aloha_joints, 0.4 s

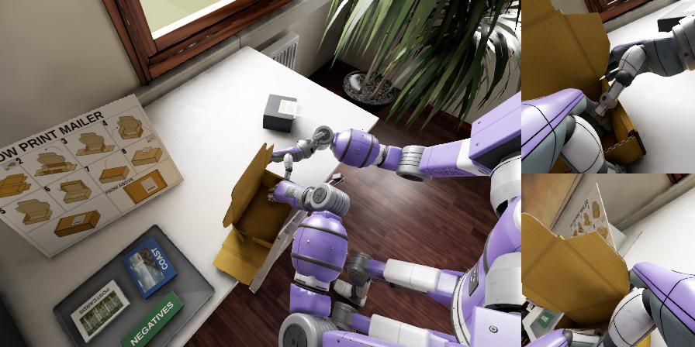R joints 40 25 -12 86 96 -52 6, 522 -85 800, -11 95 -28, 99 10 -5, 82, tips 15 2 125, 20 100 126, 4 97 125, -12 98 122. L joints 68 15 -72 108 6 -85 79, 453 -76 758, 2 -17 -98, -100 1 -2, 50, tips 15 -14 125, 21 -79 126, 4 -79 125, -13 -80 122. Torso joints 380. Base. Camera 380 273 1464, 23 -47 -85, -88 -48 3
[1.179, 0.270, -1.262, 1.889, 0.102, -1.490, 1.376, 0.52, 0.015, -0.014, 0.125, 0.021, -0.079, 0.126, 0.004, -0.079, 0.125, -0.013, -0.080, 0.122, 0.702, 0.432, -0.204, 1.498, 1.677, -0.899, 0.110, 0.85, 0.015, 0.002, 0.125, 0.020, 0.100, 0.126, 0.004, 0.097, 0.125, -0.012, 0.098, 0.122, 0.380, 0.000, 0.000, 0.000]

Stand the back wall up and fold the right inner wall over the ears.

[1.172, 0.270, -1.262, 1.872, 0.121, -1.473, 1.373, 0.51, 0.016, -0.016, 0.124, 0.022, -0.079, 0.126, 0.003, -0.080, 0.127, -0.013, -0.080, 0.122, 0.693, 0.489, -0.150, 1.532, 1.655, -0.873, 0.107, 0.49, 0.016, 0.029, 0.124, 0.021, 0.080, 0.126, 0.004, 0.084, 0.125, -0.012, 0.087, 0.122, 0.379, 0.000, 0.000, 0.000]
